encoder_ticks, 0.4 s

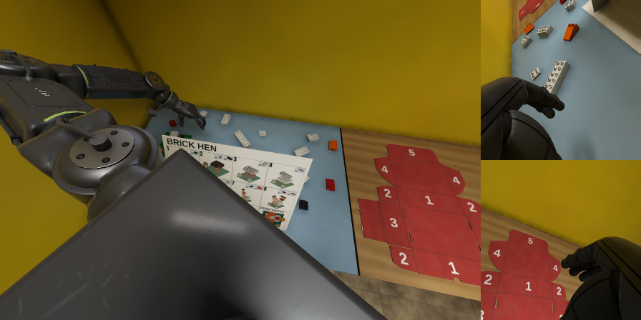R joints -3 115 17 119 -84 59 -140, 462 -332 1262, 0 0 -100, 100 0 0, 81, tips 13 -10 103, 18 89 104, 3 90 105, -11 90 102, -24 88 86. L joints 78 100 -113 92 139 -46 -93, 322 494 945, 0 -1 -100, -60 80 -1, 77, tips 12 6 105, 20 -84 106, 5 -84 105, -8 -34 55, -17 -33 50. Torso joints 835. Base. Head 40 61. Camera 102 43 1486, 36 31 -88, 65 -76 0
2011,3362,2243,3402,1091,2714,455,81,13,-10,103,18,89,104,3,90,105,-11,90,102,-24,88,86,2936,3185,758,3099,3626,1521,989,77,12,6,105,20,-84,106,5,-84,105,-8,-34,55,-17,-33,50,835,0,0,2048,2508,2745

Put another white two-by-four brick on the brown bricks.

2012,3361,2242,3403,1091,2715,455,81,13,-10,103,18,89,104,3,90,105,-11,90,102,-24,88,86,2927,3064,864,3195,3404,1639,1408,80,13,7,104,20,-86,105,5,-85,105,-8,-34,55,-17,-32,50,835,0,0,2048,2507,2745
